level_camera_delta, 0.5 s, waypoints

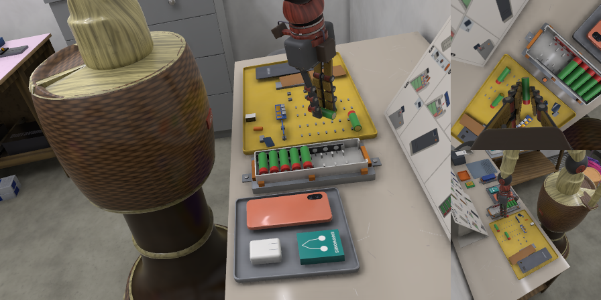R 119 464 755, 10 99 9, -75 13 -64, 17. Camera 1314, -11 58 81, 98 19 0

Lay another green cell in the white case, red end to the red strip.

R494499468518398492494
